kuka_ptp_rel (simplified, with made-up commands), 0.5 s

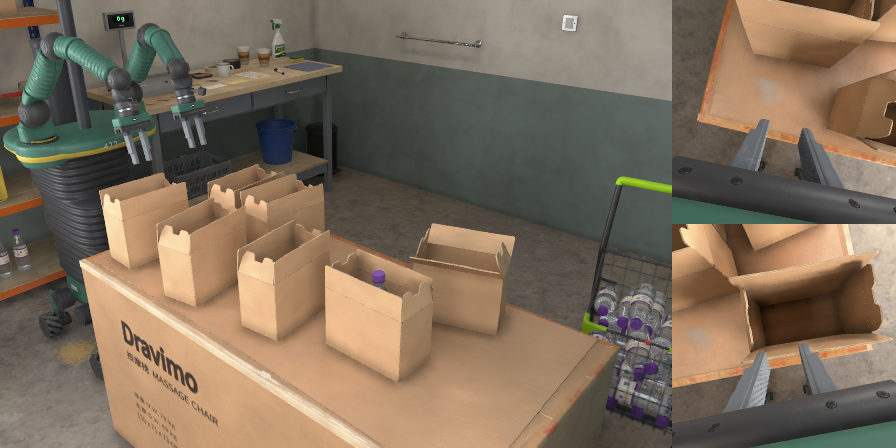R joints -13 30 -4 81 -1 54 10, 611 -110 307, 26 0 -97, 0 -100 0, 38. L joints 8 32 26 81 -21 56 22, 611 118 306, 26 0 -97, 0 -100 0, 38. Torso joints 615. Base. Camera 2389 -1171 978, -60 68 -42, 75 66 -1

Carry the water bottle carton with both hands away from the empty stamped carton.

R: PTP_REL {A1 0.05, A2 0.01, A3 0.01, A4 -0.01, A5 0.02, A6 0.00, A7 -0.05}
L: PTP_REL {A1 -0.05, A2 0.03, A3 -0.01, A4 -0.04, A5 -0.02, A6 0.02, A7 0.04}
SET_base({forward -5.3, left -55.8, turn_left 4.45})
